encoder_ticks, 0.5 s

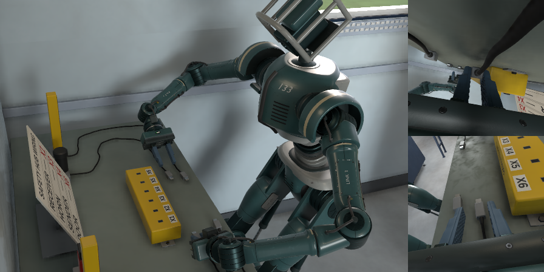R joints 49 56 -67 94 -51 59 -86, 427 -142 867, -9 86 -49, 99 11 1, 38. L joints 34 60 -48 85 -51 65 -89, 451 235 849, 6 -87 -49, 100 8 -1, 17. Torso joints 379. Base. Camera 848 1159 1775, -34 -79 -50, -93 36 5
2603,2686,1281,3114,1470,2722,1069,38,2431,2728,1496,3017,1467,2788,1034,17,379,0,0,2048

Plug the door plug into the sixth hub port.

2603,2686,1281,3114,1470,2722,1069,38,2619,2741,1414,3149,1376,2770,1672,0,379,0,0,2048
